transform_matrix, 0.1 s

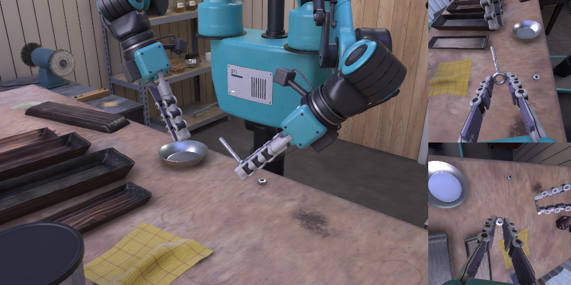R 621 249 130, -11 39 -91, 31 88 35, 15. L 597 406 100, 19 -68 -71, -97 -26 0, 30. Camera 1123 827 443, -66 -63 -41, -68 73 -3
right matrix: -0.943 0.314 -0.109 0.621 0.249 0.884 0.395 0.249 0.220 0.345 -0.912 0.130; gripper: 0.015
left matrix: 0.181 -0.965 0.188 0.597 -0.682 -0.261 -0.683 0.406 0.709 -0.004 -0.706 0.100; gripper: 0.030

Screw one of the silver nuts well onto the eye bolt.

right matrix: -0.882 0.439 -0.169 0.623 0.249 0.740 0.625 0.297 0.400 0.510 -0.762 0.171; gripper: 0.000
left matrix: 0.181 -0.965 0.188 0.597 -0.682 -0.261 -0.683 0.406 0.709 -0.004 -0.705 0.100; gripper: 0.020
